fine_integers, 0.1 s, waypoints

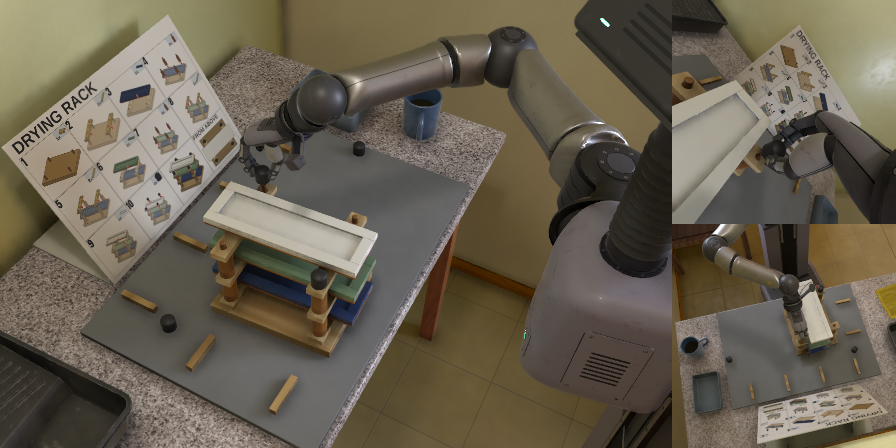R 571 -211 219, 2 0 -100, 99 -11 3, 16, tips 13 24 104, 20 54 105, 5 53 105, -9 36 47. Base. Camera 208 558 1055, 19 -63 -75, -95 -31 1
57076,-21062,21880,23279,20797,239,1625,1273,2429,10426,2023,5372,10528,530,5255,10494,-881,3594,4736,0,0,0

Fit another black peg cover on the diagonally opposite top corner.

57057,-21124,21446,23272,20808,262,216,1504,4664,9600,1813,4222,10129,482,4194,10054,-879,3597,4728,-29,29,-6
